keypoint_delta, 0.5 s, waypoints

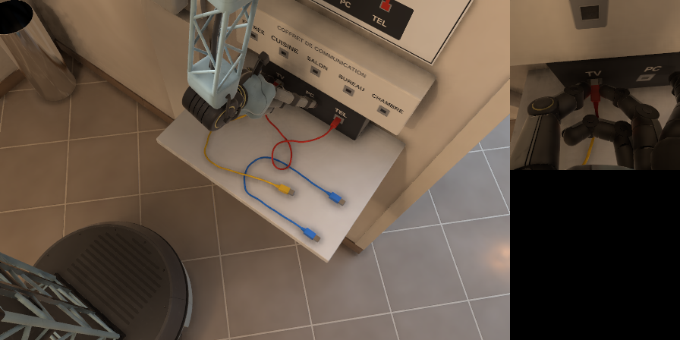R 61 829 623, 49 61 62, 74 8 -67, 10, tips 0 -18 178, 30 110 166, 0 16 176, -30 -25 120. Camera 1780, 2 91 42, 100 -2 0

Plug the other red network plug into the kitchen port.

R502501501507502493492500507t500514494i500503498m500493498r500500501
